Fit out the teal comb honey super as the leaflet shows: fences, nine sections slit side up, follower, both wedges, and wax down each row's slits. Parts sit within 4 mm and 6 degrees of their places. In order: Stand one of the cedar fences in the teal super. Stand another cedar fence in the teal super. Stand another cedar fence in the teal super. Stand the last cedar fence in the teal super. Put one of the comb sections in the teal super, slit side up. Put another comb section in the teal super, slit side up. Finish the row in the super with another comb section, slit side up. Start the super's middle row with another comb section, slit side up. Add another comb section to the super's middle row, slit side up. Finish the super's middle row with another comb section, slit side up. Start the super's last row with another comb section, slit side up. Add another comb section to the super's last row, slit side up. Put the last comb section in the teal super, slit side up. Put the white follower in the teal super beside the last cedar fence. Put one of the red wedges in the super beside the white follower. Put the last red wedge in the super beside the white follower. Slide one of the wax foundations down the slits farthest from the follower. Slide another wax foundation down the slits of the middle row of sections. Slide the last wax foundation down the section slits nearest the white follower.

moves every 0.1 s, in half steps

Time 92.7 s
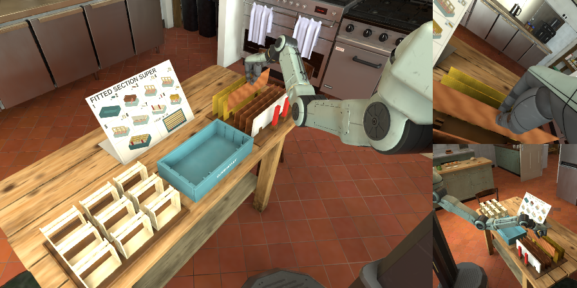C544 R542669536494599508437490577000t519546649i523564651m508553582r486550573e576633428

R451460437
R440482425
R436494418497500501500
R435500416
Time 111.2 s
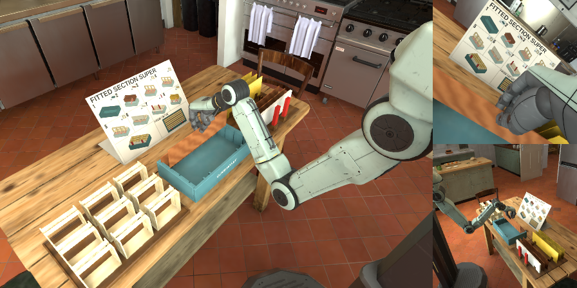C544 R487675454494600507426491567000t520546648i531564650m508565650r486550569e559668377

hold
hold
hold
R500504500
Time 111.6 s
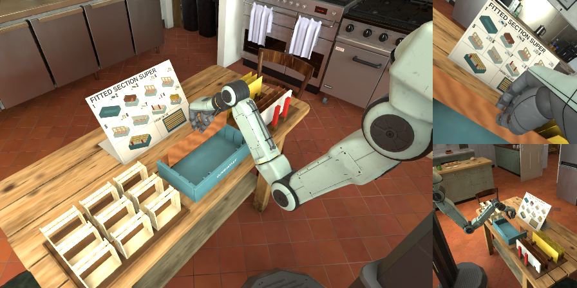C544 R487675454494600507427490567000t520546648i531564650m508565650r486550569e559668377

R500508500
R500512500
R501514498
R501516498
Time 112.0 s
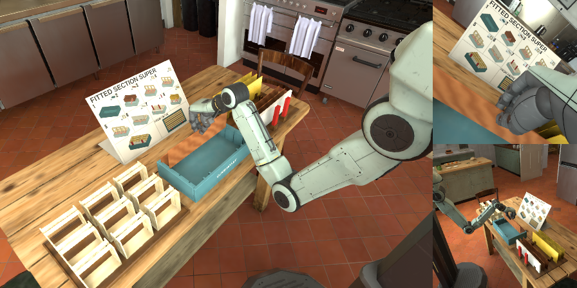C544 R487677454494600507427491568000t519547648i531564650m508565650r486550569e560669376

R498516499
R498510499
hold
hold
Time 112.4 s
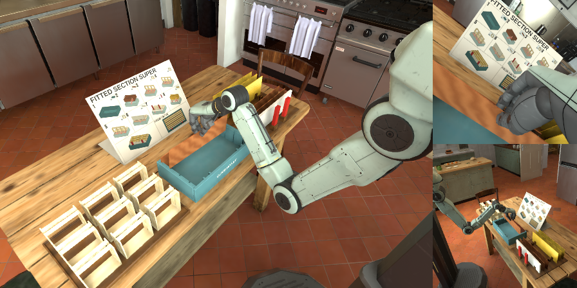C544 R487679454494600507427490568000t519547648i531564650m508565650r486550569e560669375

R500490500
R500480500
R500468500501500498500
R500462500
